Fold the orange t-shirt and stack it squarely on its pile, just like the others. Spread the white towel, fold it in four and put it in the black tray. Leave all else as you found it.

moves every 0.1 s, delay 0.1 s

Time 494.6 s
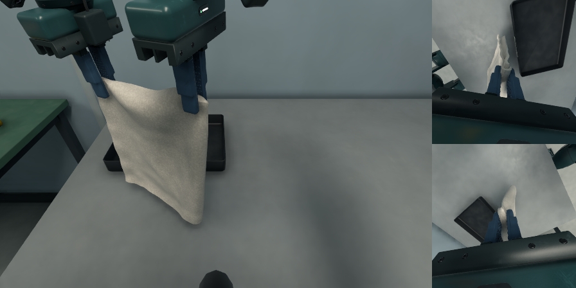C540 R494536317504599509459510409012e564495297 L454542335504599510542490590012e395504283 E500540

R495490522504487499500 L488491502503487499500
R495491523504487499504 L490491503503487500500
R495493524503486500500 L490492504503486500500
R494494525503487500500 L491493504503486499500
R494495524503488500500 L492495504503488499500
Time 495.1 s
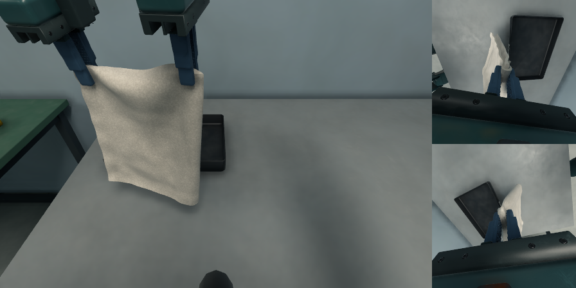C541 R491531328503599516483516403012e559496298 L448537337502599516518483597012e392503279 E500540

R495497520503490499500 L494497504503490500500e499496495
R497498515503493499500 L496498503502493500500
R498499511502495500500 L498498502501495500500
R498499506 L498499501501497499500
hold
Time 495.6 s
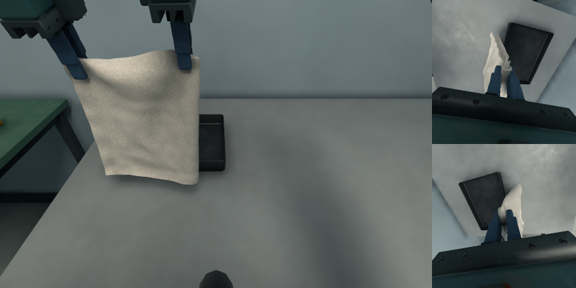C540 R489530338501598521499521402011e555498299 L445535338500598521501479598012e392501277 E500540

L500500500
hold
hold
hold
hold
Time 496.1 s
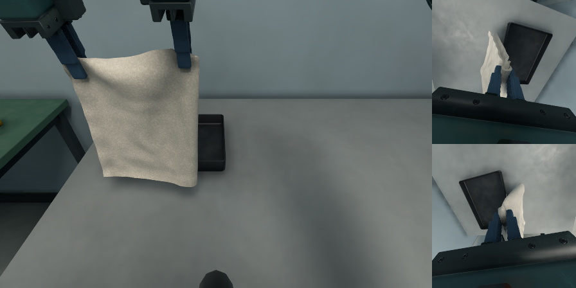C541 R489530338500598521500521402011e554498299 L445535339500598521500479598012e391502277 E500540

hold
hold
hold
hold
hold
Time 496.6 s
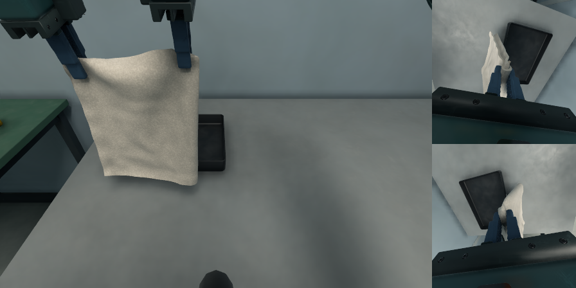C541 R489530338500598521499521402011e554498299 L445535339500598521500479598012e391502277 E500540

hold
hold
R500498505501500500500 L500499505501500500500
R500495510502500500500 L500498510502500500500
R499494516504500500500 L500498516503500500500
R499493520505499500500 L499498520504500501500
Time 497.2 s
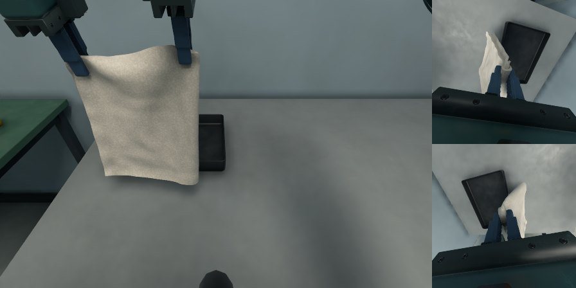C541 R489528341500597522499522403011e553498299 L445534341501597523500477597012e392502278 E500540

R499494523505499500500 L499497523505500501500
R499496524505500500500 L500498524506500500500
R499498524506500500500 L500499524506500500500e507498506
R499499524506500500500 L499500524505499500500e508498506
R500501524505500500500 L500501524505499500500e508500507
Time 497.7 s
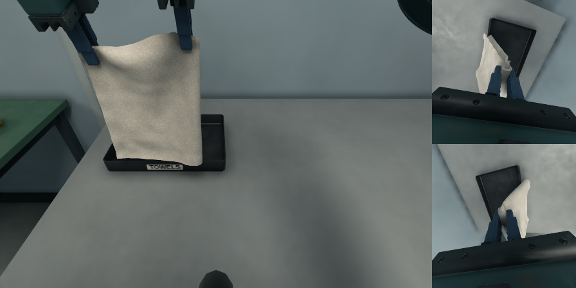C541 R488526353500595532501532405011e549499299 L445534354500595531500469595012e396502282 E500540

R500504524505500500500 L500504524505500500500
R500508525505500500500 L499509524505500500500
R500511523505500500500 L500514523505500500500
R500514516504500500500 L500517517504500500500
R500517509503500501500 L500519510504500500500
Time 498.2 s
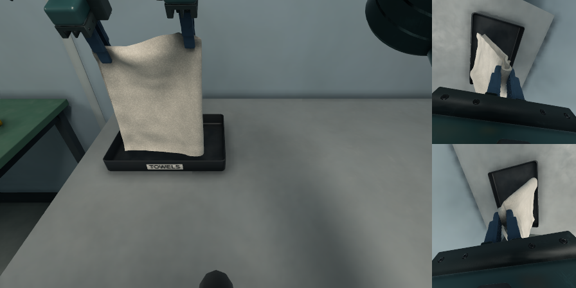C541 R488529366501592539500539408011e544502300 L445538366500592539500461592012e399503286 E500540

R500521504502500501500 L500522504
R500525502502500500500 L500524502502500500500e494507500
R500526504 L499525504502500500500e496506501
R500523506502500500500 L500524506502500500500
R500521511502500500500 L500521511502500500500
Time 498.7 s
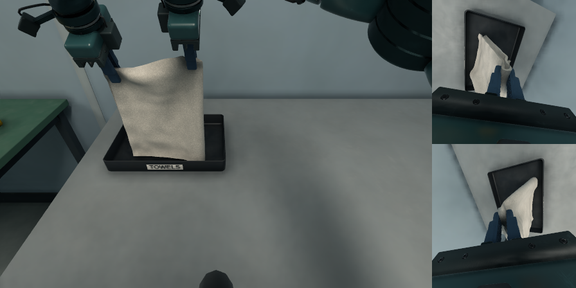C540 R488542369500590543500543410011e548506303 L445550369500590543500457590012e397508287 E500540

R500519515503500500500 L500519515503500500500
R500518518503500501500 L500517518504500500500
R499516519503500501500 L500516519504500500500
R500516520504500500500 L500516520504500500500
R500516520504500500500 L499516521504500500500
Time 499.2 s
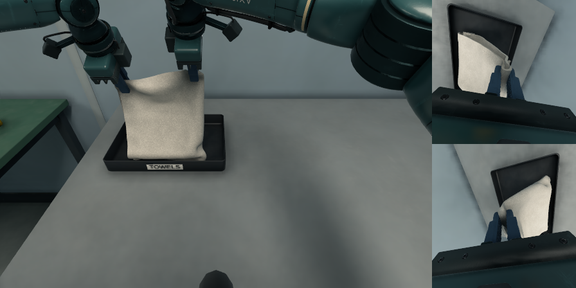C541 R488551377500588547500547412011e548512306 L445560377500588547500453588012e398512291 E500540

R500516521504500500500 L499517520504500500500
R500516523505500500500 L500516521505500500500e508507509
R499517522505500500500 L500517521505500500500e509506509
R500517521504500500500 L500517520505500500500
R499518520504500500500 L500518519504500500500
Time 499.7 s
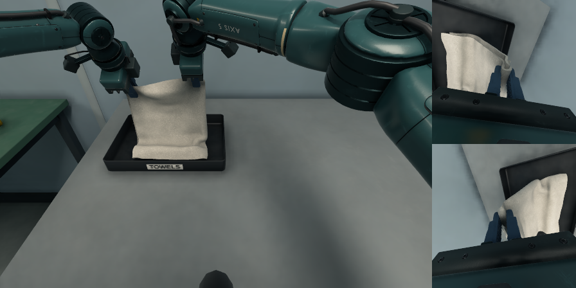C541 R488560389500584554500554416011e543519307 L445569388500584554500446584012e402517296 E500540

R500518519505500500500 L499518518504499500500
R499519515505500500500 L500518516505500500500
R500519512504500500500 L500519513505500500500
R499520507503500501500 L499520510504500500500
R500521504503500501500 L499521507503500500500
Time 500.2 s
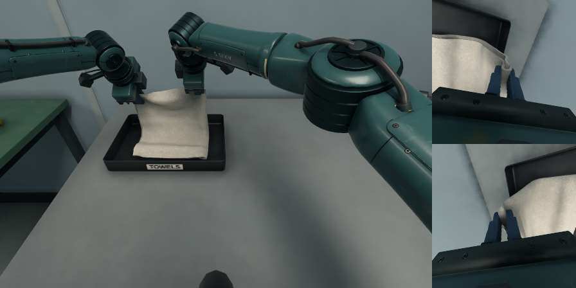C541 R488570397500580560501560420011e538527308 L445579397500580560500440580012e405523300 E500540

R501524501502500500500 L500522505
R500524499 L501523503
R500523497499500500500 L500521501499500501500
R501521495497500500500 L499519497498500501500e503505503
R500520489496500500500 L499517493497500500500e501501501
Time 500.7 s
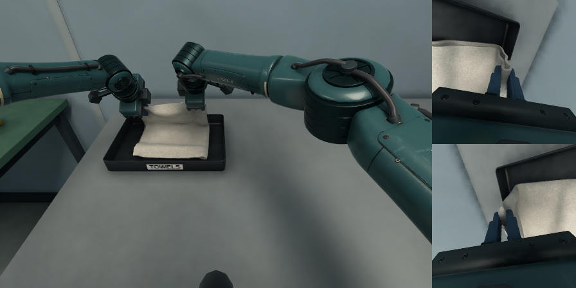C541 R488582397500579561501561421011e540532309 L445590398500580560500440580012e407529302 E500540

R500518484496500500500 L500516490496500500500e499503500
R500515482496500500500 L500513488496500500500
R501512483496501500500e510495500 L500510488497500500500
R500508485 L500507490498500500500
R500505489498500500500 L500504492498500500500
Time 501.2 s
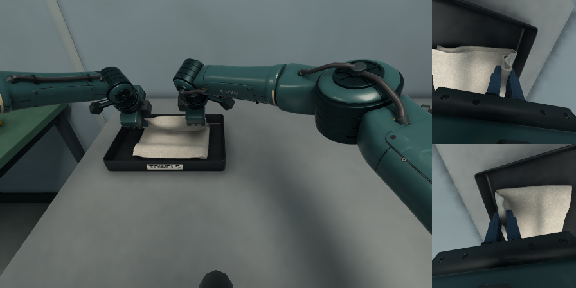C541 R488590389500583556500556417011e544533310 L445597393500583556500444583012e406530302 E500540

R500503494 L500502495
hold
hold
L500500500
R500501499
R500502497 L500501498
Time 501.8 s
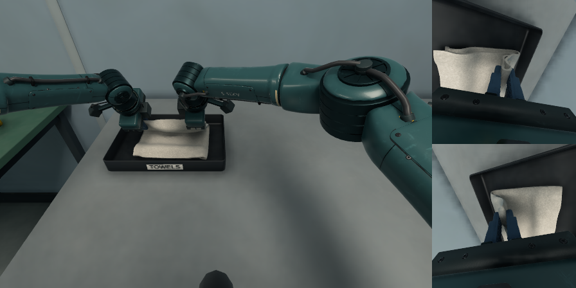C541 R488591387500584554500554416011e545532310 L445598391500584554500446584012e405530301 E500540

R500503495 L500501496
R500504492499500500500 L500501493
R500506489498500500500 L500501492499500500500
R501508488498500500500 L500503491
R500510488498500500500 L501504491
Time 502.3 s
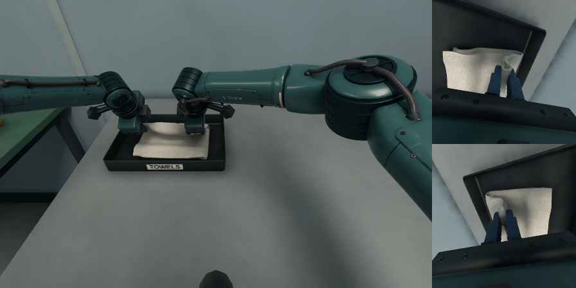C540 R488594383500585553500553415011e547532311 L445599388500584554500446584012e403530300 E500540

R500510488498500500500 L501505490
R500511488498500500500 L500505491499500499500
R500511490498500500500 L500505492
R500512490 L501506492
R500513491 L500508493
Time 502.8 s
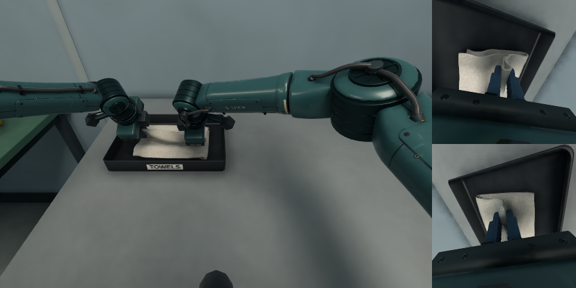C541 R488600377500586550500550414011e549533311 L445601384501585553500447585012e401530298 E500540

R500513491 L500509494
R500512493 L500509495
R500510494 L500507496
R500508495 L500506496
R500506497 L500505497
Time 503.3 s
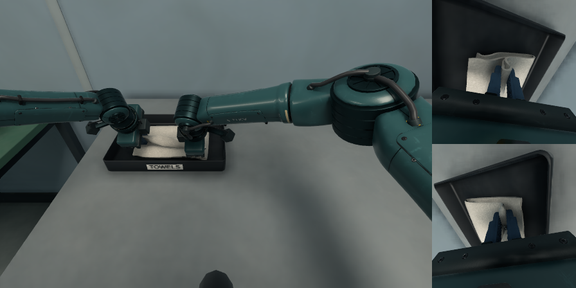C541 R488606373500586550501550414011e550535311 L445605381501585553500447585012e399532298 E500540

Le502497501
R500502499
hold
hold
hold
R500497499499501501533 L500497499500500501540
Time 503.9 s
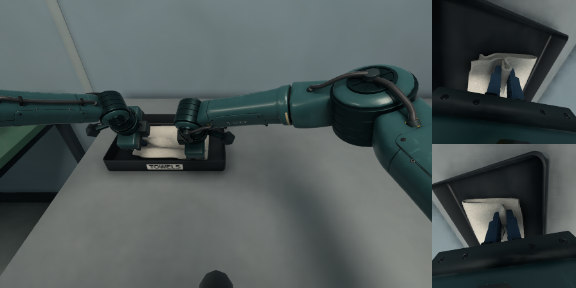C540 R488607373500586551500551414011e550535311 L445606380501585553500447585012e399531298 E500540

R500494498 L500494498500500501540
R500493498 L500492497500500500537
R500494498 L500493496500500500500
R500495497 L500495494
R501496496 L500496494
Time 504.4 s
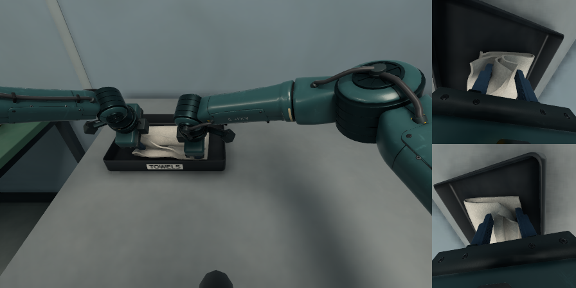C541 R488604372500587550499550413044e551534311 L445603379500585553500447585048e399530297 E500540

L499497496
R500499499 L499499498
hold
hold
hold
R500499499 L501500497
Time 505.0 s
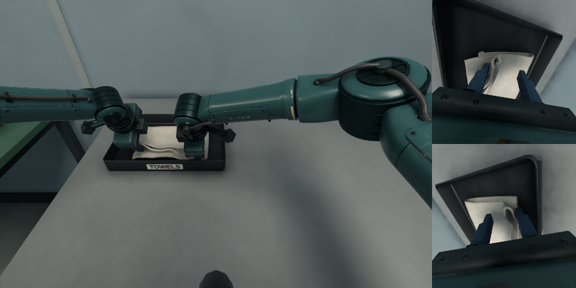C541 R488603371500587550499550413044e552533311 L445602377500585553500447585054e397529296 E500540

R500499497 L501499494
R500497495 L500498491
R500496493 L499497489
R500494492 L500496487
R500493492 L500495486
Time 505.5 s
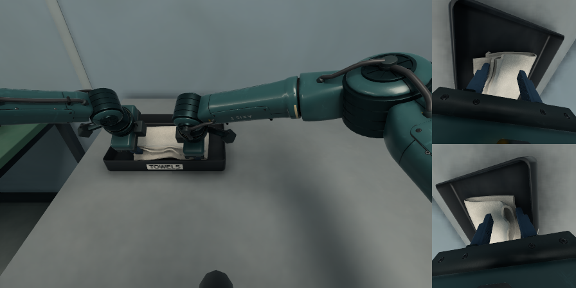C541 R488602368500587550499550413044e553532311 L445601373500585553500447585054e395528294 E500540

R500493491 L500495486
R500493491 L500494487
R500491492 L501493488
R500490492 L500492488
R501490492 L500491488
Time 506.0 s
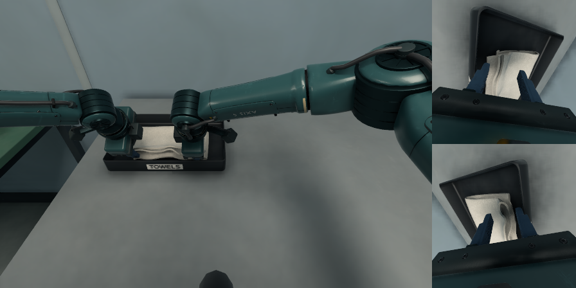C541 R488598364500587550499550413044e555528311 L445598366500585553500447585054e391527291 E500540

R500490492 L500489490
R500490494 L500489492
R500491495 L500491493e498493496
R500494496 L500493495
R500495497 L500494497
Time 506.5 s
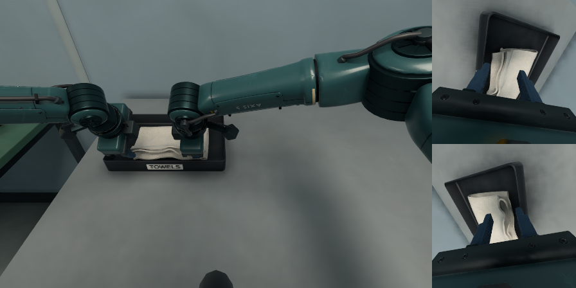C541 R488593360500587550499550413044e556525310 L445593362500585553500447585054e389524287 E500540

hold
hold
hold
R506495497499499499540 L497497498499500500540
R512490493497498499540 L493493495498501500540
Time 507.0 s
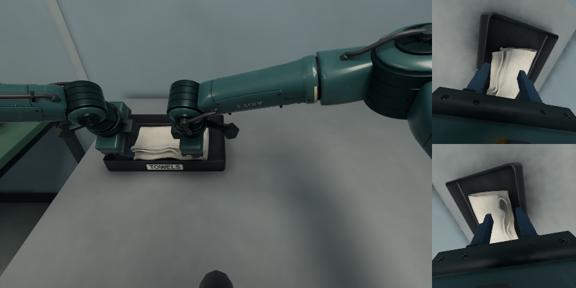C541 R488592359500587550499550413044e557524310 L445592361500585553500447585054e388523287 E500540

R520483489495497498540 L488489493498501500540
R525481486494496498540 L485487491497502501536
R530480485493496498535 L484487491496502501500
R534482484492496497500 L485488492496502501500
R535486485492494497500 L488490493497501500500
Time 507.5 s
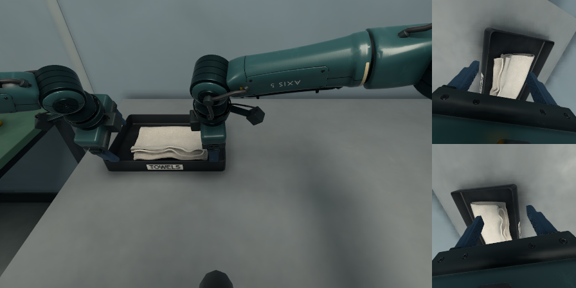C540 R501583353500591541506541409087e569518308 L438586357500588548503452588095e384522281 E500540

R536489487493491497500e535492488 L489492494498501499500
R538491487493490497500 L490494494499501499500
R539491487493491497500 L490494494499501499500
R539492488493491498500 L491495495499501499500
R540493489493491498500 L492495495499501499500
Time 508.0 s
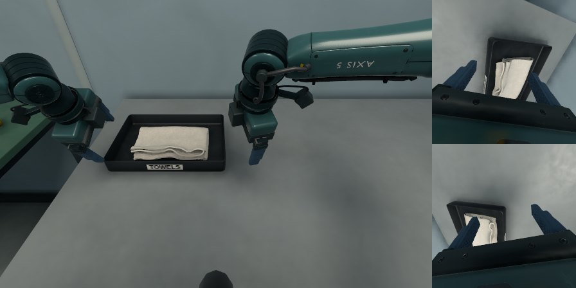C541 R521577345499596529523528407100e587515301 L432582354502589546504454589100e379522275 E500540

R541494489493490497500 L492496496498501499500
R542494490493490497500 L493496496499501499500
R543495491493491497500 L494497497499501499500
R543496491493491497500e526504480 L495498497499501499500
R539498492494492498500e521502481 L496498499499501499500
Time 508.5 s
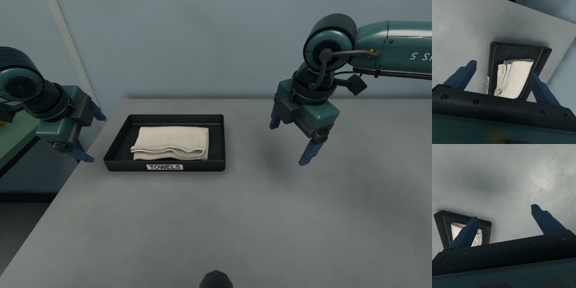C540 R543574340499599517540516410100e605517291 L428580352505590544505456590100e377523271 E500540

R533499494495493498500 L498499499499501499500e500497498
R526499496496495498500
R519499498497496499500
R510500499498498499500
hold
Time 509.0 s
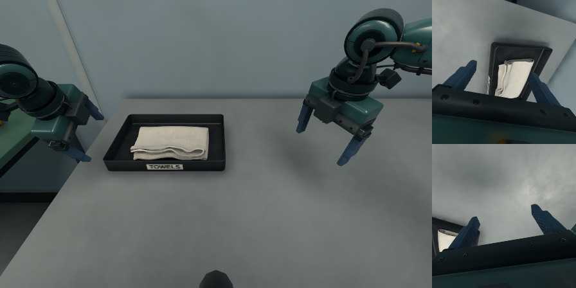C541 R557573337500600509550508414100e613518283 L427579351506590543506457590100e376523269 E500540

hold
hold
E498499
E483495
E455487
E421478
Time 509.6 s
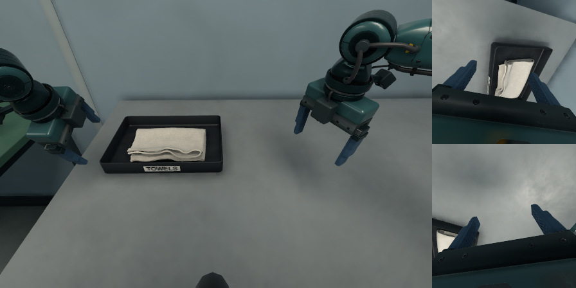C540 R554574339500600509553507415100e612519287 L423580349505590543503457590100e375523265 E498539

E389469
E367463
E358461
E364463
E384468
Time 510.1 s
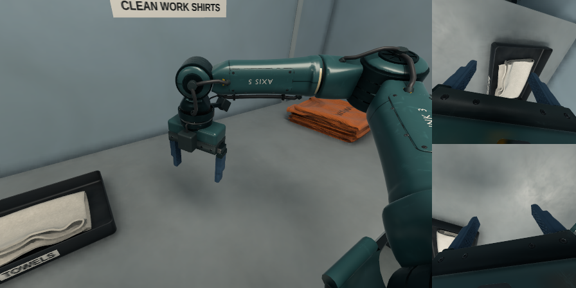C530 R481577348495600507592507461100e558522339 L369583281479590538450457575100e377527185 E463530

E416477
hold
hold
hold
hold
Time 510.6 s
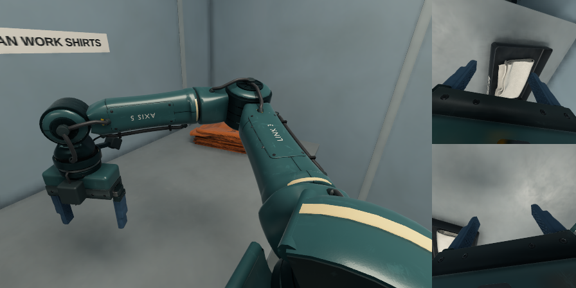C524 R439579333493600505600507496100e515525352 L358586230467590528427457553100e400529144 E442524

hold
hold
hold
hold
hold
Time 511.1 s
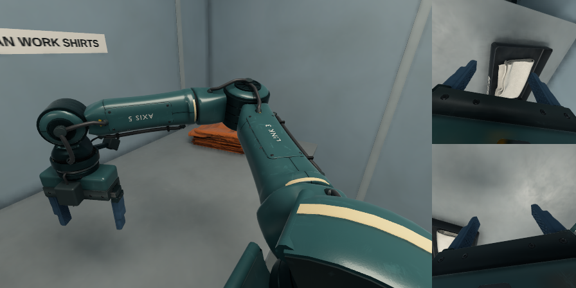C524 R439580333493600505600507497100e514525352 L358586230467590528426457552100e400529143 E442524

hold
hold
hold
hold
hold
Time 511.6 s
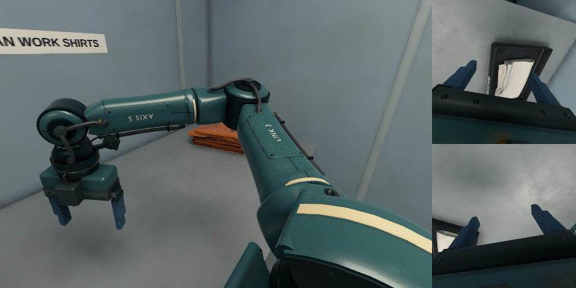C524 R439580333493600505600507497100e514525352 L358586230467590528426457552100e400529143 E442524

done
